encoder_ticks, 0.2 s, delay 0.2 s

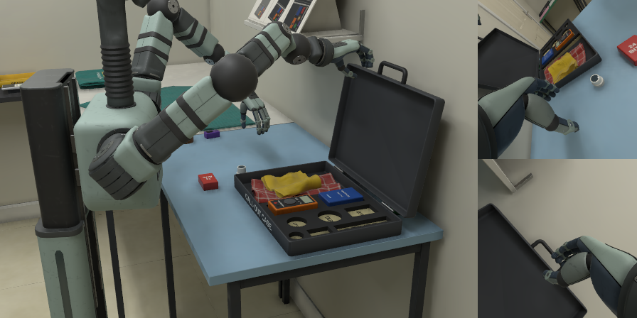R joints 129 9 81 78 45 22 -40, 628 85 1161, 60 24 -76, 71 28 65, 26, tips 13 20 104, 17 58 105, 3 58 105, -10 59 102. L joints 170 28 -41 114 -32 -42 -80, 382 369 924, 0 -1 -100, -57 82 -1, 66, tips 13 0 105, 17 -79 105, 3 -79 105, -11 -79 102. Torso joints 612. Base. Camera 258 -1296 1484, 5 93 -37, 100 -6 -2
3517,2151,2969,2938,2565,2303,1597,26,13,20,104,17,58,105,3,58,105,-10,59,102,3980,2367,1583,3349,1685,1566,1137,66,13,0,105,17,-79,105,3,-79,105,-11,-79,102,612,0,0,2048

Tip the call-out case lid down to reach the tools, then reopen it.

3498,2012,2924,2685,2525,2283,1552,26,13,20,105,17,59,105,3,58,105,-10,59,102,3981,2365,1583,3351,1685,1567,1137,66,12,0,105,17,-79,105,3,-79,106,-11,-79,102,612,0,0,2048
